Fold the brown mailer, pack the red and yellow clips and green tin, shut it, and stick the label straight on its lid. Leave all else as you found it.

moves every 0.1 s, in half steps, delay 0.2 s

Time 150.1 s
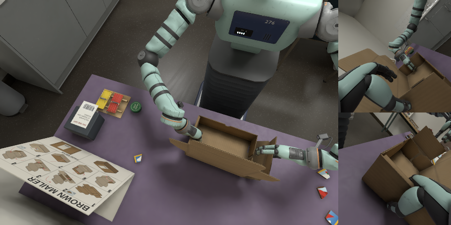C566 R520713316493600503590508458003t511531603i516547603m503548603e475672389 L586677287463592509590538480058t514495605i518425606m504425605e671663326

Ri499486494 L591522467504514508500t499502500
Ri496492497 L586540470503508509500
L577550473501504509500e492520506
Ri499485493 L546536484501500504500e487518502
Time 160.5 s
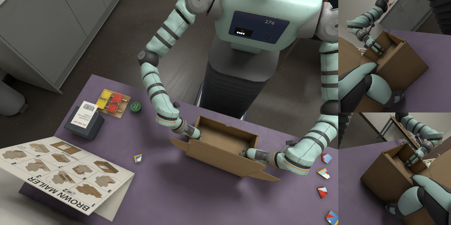C566 R521713315504600498591495459009t513527604i520549604m503550603e475674392 L576712293495600501594505466009t513473603i518452603m504451603e652680329

R503472503504500508500t500482501i499518502m500517502 L501472504497500491500t500517501i500480502m500483502
R503452503505500510500t500480501i499521502m500519502 L499452504497500489500t500518501i500479502m500481502
R501428503503500505500t500485501i498515501m501514501 L499430502499500496500m500486501
R499410504499500496500 L502412501501500503500
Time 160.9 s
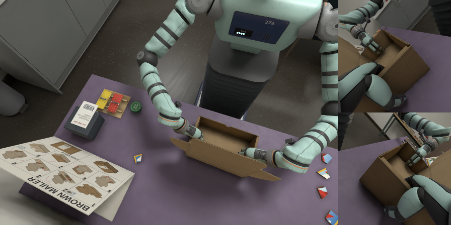C566 R521709315498600500591502459030t513519604i520561605m503561604e474671389 L576709293502600499594498466031t512483604i518440604m504439604e652677327

R494408504498500493500i498502499e485464493 L504408501503500505500i500497500
R484418509498500493500m500501500 L511418499502496507500
R459448522499498496500 L526444492502476507500t500501500
R434478535500496500500 L543472485500454506500
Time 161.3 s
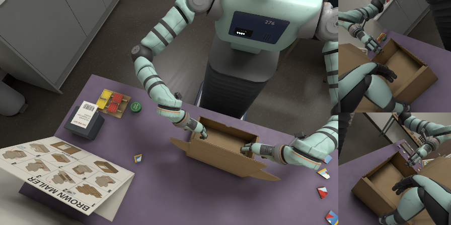C566 R520691315498600500591502459058t513504605i518575606m504575605e470661387 L576692293502600499594497466057t512496604i518426605m504426605e653668322

R421494541500496500500 L552488482500444506500e561514527
R413500545500496500500 L557496481500440506500e559516532
R411504544502496501500 L559500480500440506500
R411504544502496501500 L558500479500442506500
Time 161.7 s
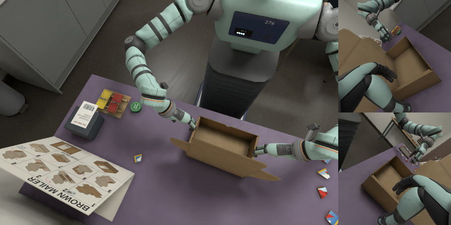C566 R507684321500600499592500461059t513504605i518575605m504575605e463657396 L584684289497600499600502496059t512497604i518425605m504425605e665666324

R411504544502496501500 L558500479501442504500
R411504546502496501500 L555498480499444504500
R411504546 L533498490499466504500e522506518
R410504544500496500500 Le500508506
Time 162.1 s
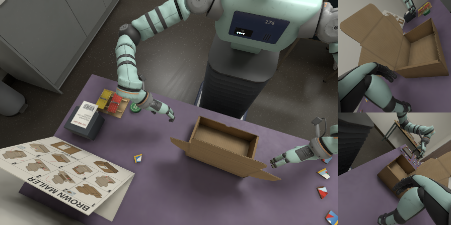C566 R487685331500600500593500464059t513504605i518575605m504575605e457654408 L597684284494600497591507541059t512497604i518425605m504425605e678667332

R410504544 L500498500
R411504546502496501500
R411504546
R411502544501496503500
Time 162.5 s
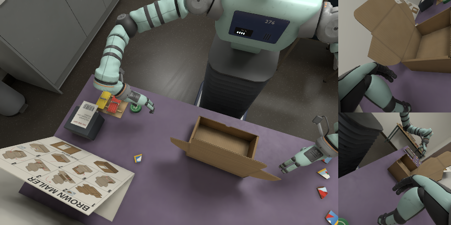C566 R467686341500600499594499466059t513504605i518575605m504575605e454650418 L601684283493600495583509554059t512497604i518425605m504425605e681667335

R413504545501496503500
R413504545501496503500
R418508542501496503500
R428516539
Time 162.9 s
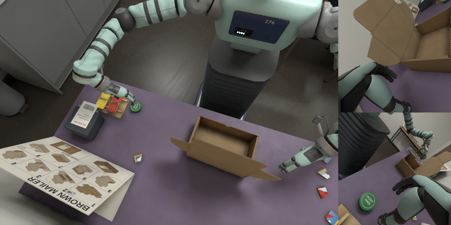C566 R445687352501600500595499469059t513504605i518575605m504575605e453647421 L601684283493600495584508554059t512497604i518425605m504425605e681667335

R451534526501498503500
R477554513
R494566506
R501564504
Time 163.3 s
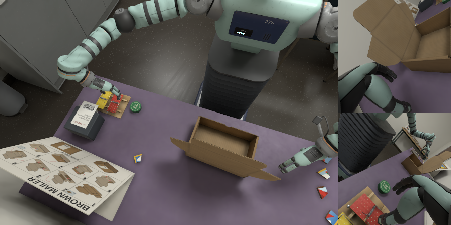C566 R432691358500600499596500471059t513504605i518575605m504575605e454647419 L601684283493600495584508554059t512497604i518425605m504425605e681667335

R501538503
R502510501
R504498501500500500500
hold
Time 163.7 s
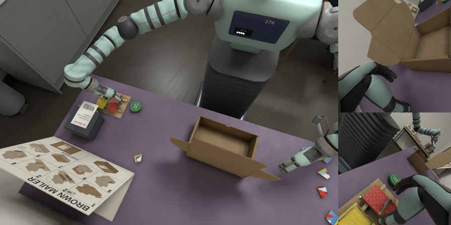C566 R430704359500600500596500471059t513504605i518575605m504575605e455654416 L601684283493600496584508554059t512497604i518425605m504425605e681667335

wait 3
L503498503
R503494503 L505498504
hold
hold
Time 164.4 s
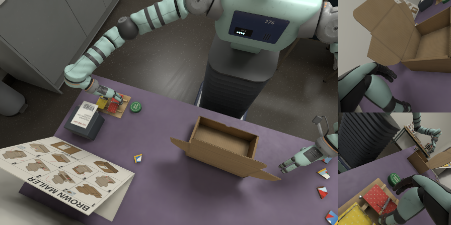C566 R431704359500600500596500471059t513504605i518575605m504575605e455654416 L601684283493600496584508554059t512497604i518425605m504425605e681667335

hold
R502514501500504500500
R500528500500506500500
R499528502
R501520503
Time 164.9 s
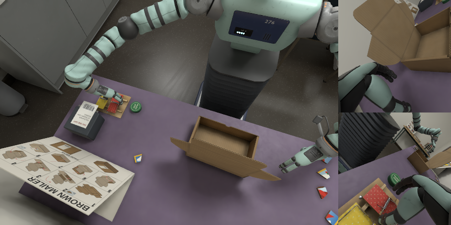C566 R431706359500600500595500470059t513504605i518575605m504575605e456654416 L601684283493600496584508554059t512497604i518425605m504425605e681667335

R503508503
hold
hold
R502496501
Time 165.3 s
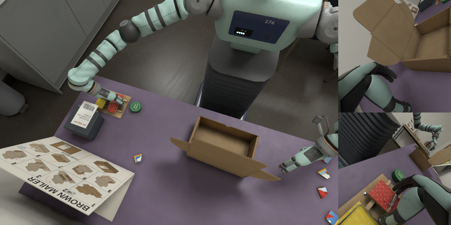C566 R430711359500600500595500469059t513504605i518575605m504575605e456657415 L601684283493600496584508554059t512497604i518425605m504425605e681667335

hold
Rt500502500i500496500m500497500
Rt500505500i500494500m500495500
Ri500494500m500495500
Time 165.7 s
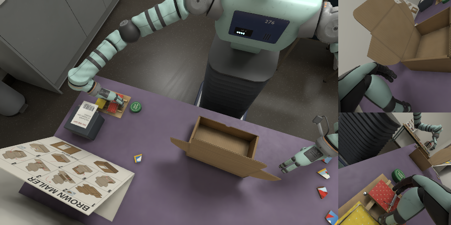C566 R430711359500600500595500469059t513504605i518575605m504575605e457657415 L601684283493600496584508554059t512497604i518425605m504425605e681667335

Rt500504500i500494500m500495500
Rt500504500i500495500m500495500
Rt500504500i500495500m500495500
Rt500504500i500495500m500495500
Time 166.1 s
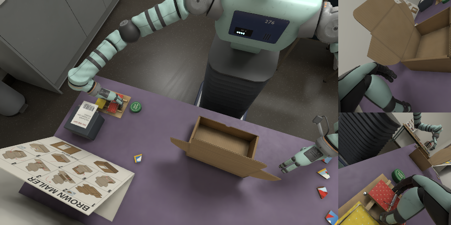C566 R430711359500600500595500469047t513508605i518568605m504569605e457657415 L601684283493600496584508554059t512497604i518425605m504425605e681667335

Rt500499500i500501500m500495500
Rt500503500i500499500m500499500
Rt500509499i500496499m500499499
Rt501516498i500491499m500498499
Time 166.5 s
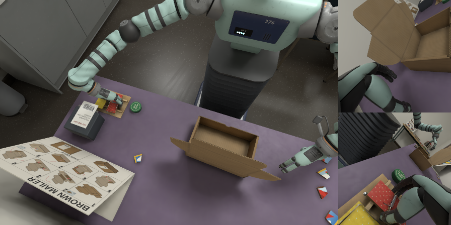C566 R430711359500600500595500469044t513508605i518566605m504565606e457657415 L601684283493600496584508554059t512497604i518425605m504425605e681667335

Rm500496499
Rt501515498i499490499m500494499
hold
hold
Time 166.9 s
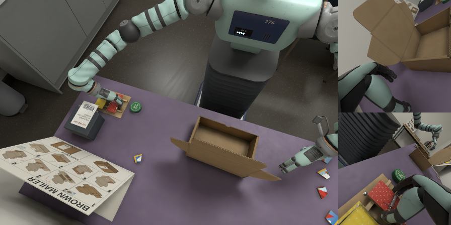C566 R430711359500600500595500469042t513511604i518565605m504566605e457657415 L601684283493600496584508554059t512497604i518425605m504425605e681667335

R504488501
R502478501
R501462503
R503450503
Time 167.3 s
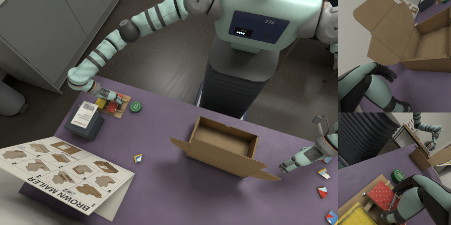C566 R431709359500600500595500469041t513511604i517565605m503565605e456657416 L601684283493600496584508554059t512497604i518425605m504425605e681667335

R503464503
hold
R502496501
hold
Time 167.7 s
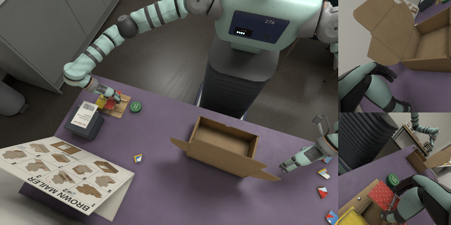C566 R431702359500600500595500469041t513511604i517565605m503565605e455653417 L601684283493600495584508554059t512497604i518425605m504425605e681667335

R504488501
R506452502
R511420497
R536430487500502500500
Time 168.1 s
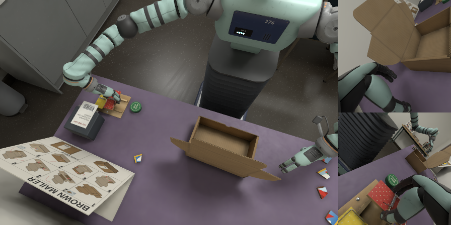C566 R431698359500600500595500469041t513511604i517564605m503565605e454651418 L601684283493600496584508554059t512497604i518425605m504425605e681667335

R561456474
R582478464498502499500
R594490458
R599496455499504497500
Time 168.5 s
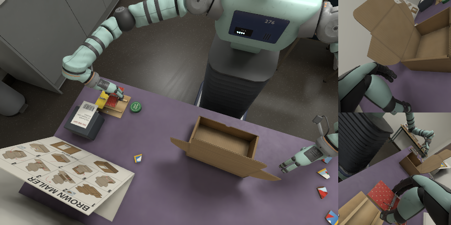C566 R440688354499600500595501468041t513511604i517564605m503565605e453647421 L601684283493600496584508554059t512497604i518425605m504425605e681667335

R599498455
R599496457499502497500
R599496457499502497500
R599498455499504497500t500514498
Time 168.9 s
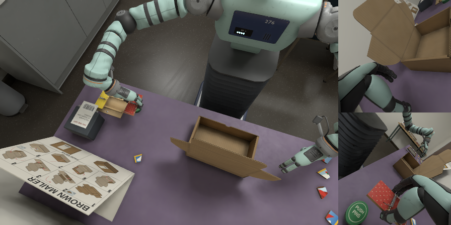C566 R461687344499600500594501466041t513511604i517564605m503565605e454650421 L601684283493600496584508554059t512497604i518425605m504425605e681667335

R599496455
R599496457498502499500
R599496455498504499500
R599496455
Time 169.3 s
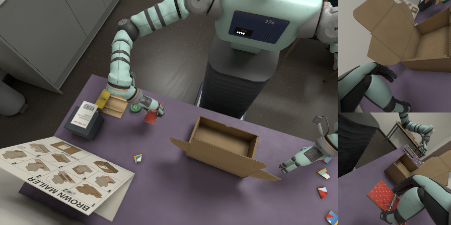C566 R486687333499600500593501464041t513511604i517564605m503565605e457654410 L601684283493600496584508554059t512497604i518425605m504425605e681667335

R599496455498502499500
R599496455498504499500
R599496457e542520432
R599496457499502497500
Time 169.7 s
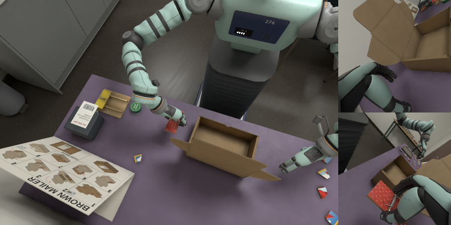C566 R505687324499600500592501462041t513511604i517564605m503565605e461657400 L601684283493600496584508554059t512497604i518425605m504425605e681667335

R597498456498504499500
R589506460
R579518465498502499500
R549544478
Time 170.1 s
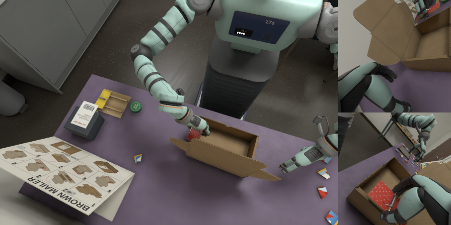C566 R526687314499600500592501460041t512511604i517564605m503565605e470660386 L601684283493600496584508554059t512497604i518425605m504425605e681667335

R524572491
R509588499
R501588503
R499566502
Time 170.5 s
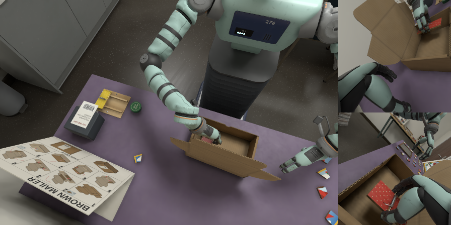C566 R535700310500600500591500459041t512511604i517564605m503565605e479666380 L602684283493600496584508554059t512497604i518425605m504425605e682667335

R499538502
R499516502
hold
hold
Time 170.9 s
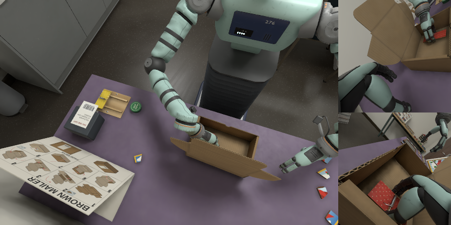C566 R536713310500600500591500459041t512511604i517564605m503565605e482673382 L602684283493600496584508554059t512497604i518425605m504425605e682667335

hold
R499498502t500507500i500495500m500498500
R499496502t499500500i499500500m500499500
Rt500499500i500501500m500501500
R499494502t500499500i500502500m500502500
R499482504t500499500i500503500m500503500
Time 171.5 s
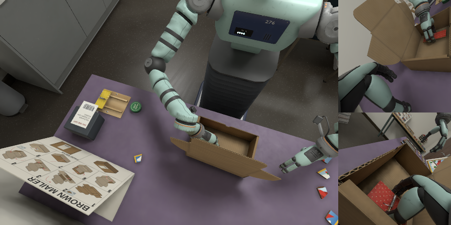C566 R535712310500600500591500459043t512509605i517564605m503565605e482674382 L601684283493600496584508554059t512497604i518425605m504425605e681667335

R499466504t500498500i500503500m500503500
R499436502t500494500i500509500m500508500
R499410502t501495500
R494402504e484454484
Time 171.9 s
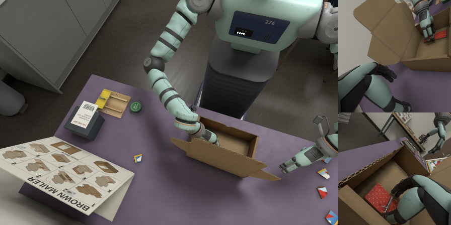C566 R535709310500600499591500459047t512508605i517567605m503568605e481672382 L601684283493600496584508554059t512497604i518425605m504425605e682667335

R484412511500506500500
R459442522501528498500m500501500
R435472531501552498500
R418488538500564500500
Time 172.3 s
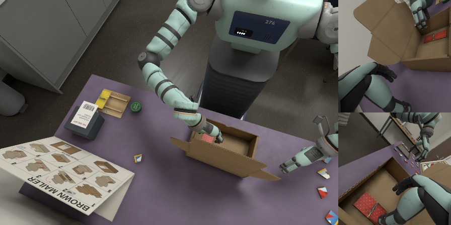C566 R534689310499600499590500457059t513503605i517575605m503574605e476662380 L602684283493600496584508554059t512497604i518425605m504425605e682667335

R412496542500566500500t500501500
R411500544503566499500e455488580
R412500542503564499500e462486576
R413498541500564500500e467478573
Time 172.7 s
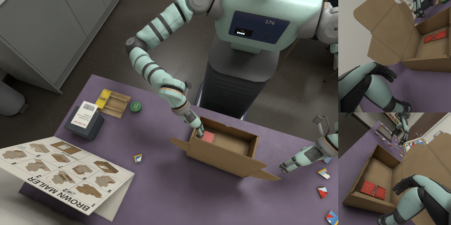C566 R517686318500600499562500422059t513503605i517575605m503575605e463658396 L601684283493600496584508554059t512497604i518425605m504425605e682667335

R413498541500566500500e475474570
R414500543502566501500
R414500543502566501500
R412500542502566501500
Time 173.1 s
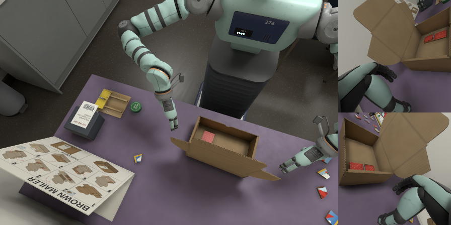C566 R497686327500600500516499401059t513504605i517575605m503575605e456653414 L601684283493600496584508554059t512497604i518425605m504425605e681667335

R411498540501566503500
R413498541501564503500
R412500542500566500500
R412500542500566500500
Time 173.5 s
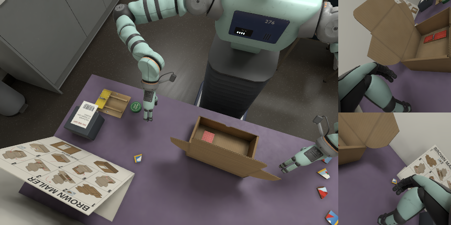C566 R477687336500600500466500406059t513504605i517575605m503575605e453645426 L601684283493600496584508554059t512497604i518425605m504425605e681667335

R412500542502566501500
R412500542502566501500
R412498542502566501500
R412498542502566501500
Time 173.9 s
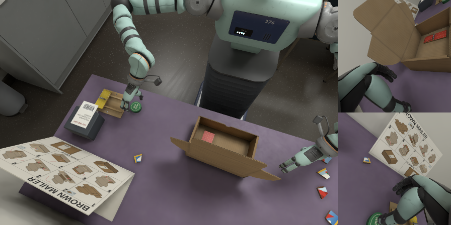C566 R457687346501600500424500435059t513504605i517575605m503575605e452638433 L601684283493600496584508554059t512497604i518425605m504425605e681667335

R412500542502566501500
R412500542501566503500
R414500543501566503500
R417504540502566501500
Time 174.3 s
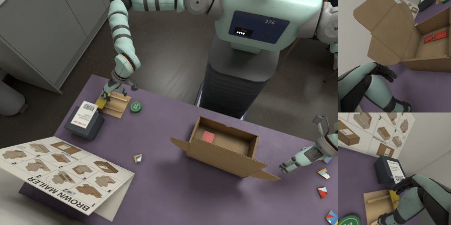C566 R438687355501600499402501480059t513504605i517575605m503575605e452634434 L601684283493600496584508554059t512497604i518425605m504425605e681667335

R425512536502562501500
R449530525502542501500
R474550515502520501500
R489566507
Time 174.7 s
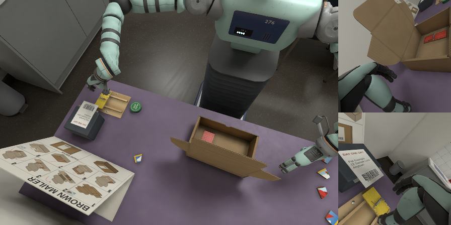C566 R419689363500600499404500529059t513504605i517575605m503575605e452636431 L601684283493600495584508554059t512497604i518425605m504425605e681667335

R499568504
R504542501
hold
hold
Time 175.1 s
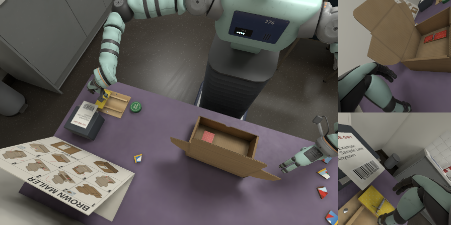C566 R415702365500600500407500538059t513504605i517575605m503575605e452643429 L601684283493600496584508554059t512497604i518425605m504425605e681667335

hold
R502512501
R502526501498498499500
R499526502
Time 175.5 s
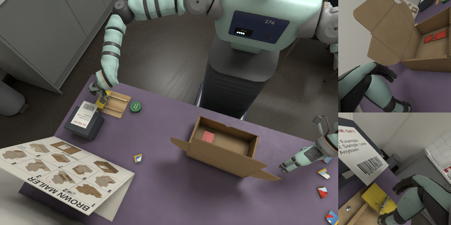C566 R415704365500600500407500537059t513504605i517575605m503575605e452644428 L601684283493600496584508554059t512497604i518425605m504425605e681667335

R501520503
hold
hold
hold
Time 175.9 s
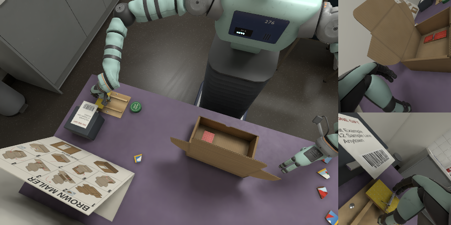C566 R415710365500600500407500537059t513504605i517575605m503575605e453647428 L601684283493600496584508554059t512497604i518425605m504425605e681667335

Rt500505500i501496500m500495500
hold
Rt500505500i500496500m500495500
Rt500504500i500495500m500495500
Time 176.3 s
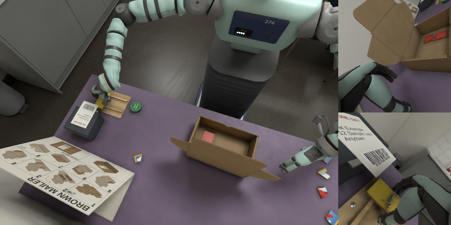C566 R415710365500600500407500537053t513507605i518572605m503572605e453647428 L601684283493600496584508554059t512497604i518425605m504425605e681667335

Rt500504500i500495500m500495500
R501498503t500504500i500495500m500495500
Rt500504500i500495500m500495500
Rt499499500i500495500m500500499
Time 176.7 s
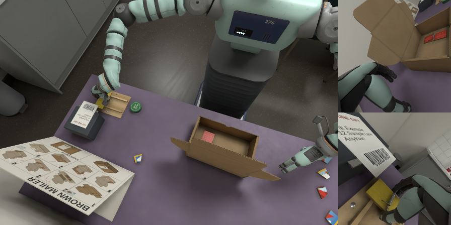C566 R415710365500600500407500537045t513510605i518568605m503567605e453647428 L601684283493600496584508554059t512497604i518425605m504425605e681667335

Rt500503500i500498500m500499500
Rt500509499i500496499m500498499
Rt501516498i500493499m500495499
hold
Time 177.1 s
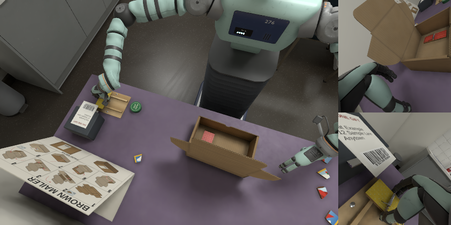C566 R415711365500600500407500537043t513511605i518565605m503566605e453648428 L601684283493600496584508554059t512497604i518425605m504425605e681667335

Rt501515498i500491499m500494499
hold
R502492501
R500484500502500501500
R500470500
R501452503
R503454503
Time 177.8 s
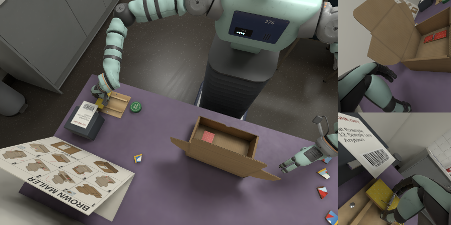C566 R415709365500600500407500537041t513511604i518565605m503565605e453646428 L601684283493600496584508554059t512497604i518425605m504425605e681667335

R501476503
hold
hold
hold
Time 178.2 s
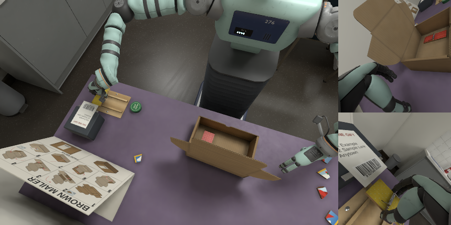C566 R415702365500600500407500537041t513511604i518565605m503565605e452643429 L601684283493600495584508554059t512497604i518425605m504425605e681667335

R504452499
R511414497500496500500
R535426489500480500500
R561454476500460500500
